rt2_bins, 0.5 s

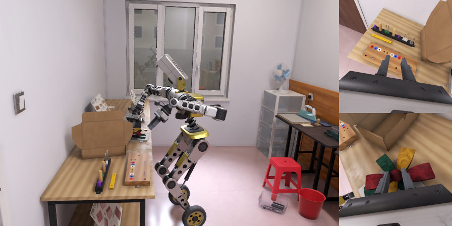R 424 -159 93, 50 54 -68, 73 -68 0, 32. L 394 413 282, 70 -2 -71, -3 -100 -1, 31. Base. Camera 790 1947 800, -31 -91 -26, -95 31 3

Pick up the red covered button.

0 128 128 120 128 128 128 254 128 128 128 128 128 128 183 128 128 128
